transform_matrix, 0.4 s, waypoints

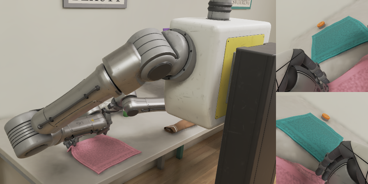R 598 -42 41, -1 8 -100, 100 7 0, 17, tips 16 34 133, 25 67 136, 6 66 135, -11 67 131. L 568 134 43, 4 -8 -100, -99 -12 -3, 0, tips 19 -50 131, 25 -63 136, 5 -60 135, -11 -54 131. Base. Camera -419 802 667, 66 -69 -31, -71 -70 7
right matrix: -0.073 0.997 -0.007 0.598 0.994 0.074 0.076 -0.042 0.076 -0.001 -0.997 0.041; gripper: 0.017; thumb: 0.016 0.034 0.133; index: 0.025 0.067 0.136; middle: 0.006 0.066 0.135; ring: -0.011 0.067 0.131
left matrix: 0.120 -0.992 0.036 0.568 -0.990 -0.123 -0.076 0.134 0.079 -0.026 -0.997 0.043; gripper: 0.000; thumb: 0.019 -0.050 0.131; index: 0.025 -0.063 0.136; middle: 0.005 -0.060 0.135; ring: -0.011 -0.054 0.131
base: 0.000 0.000 0.000

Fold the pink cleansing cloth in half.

right matrix: -0.073 0.997 -0.016 0.606 0.994 0.074 0.079 -0.040 0.080 -0.010 -0.997 0.040; gripper: 0.027; thumb: 0.014 0.028 0.134; index: 0.025 0.073 0.136; middle: 0.006 0.073 0.135; ring: -0.011 0.074 0.131
left matrix: 0.121 -0.992 0.036 0.568 -0.990 -0.123 -0.076 0.134 0.079 -0.026 -0.997 0.043; thumb: 0.022 -0.080 0.114; index: 0.021 -0.036 0.124; middle: 0.005 -0.049 0.130
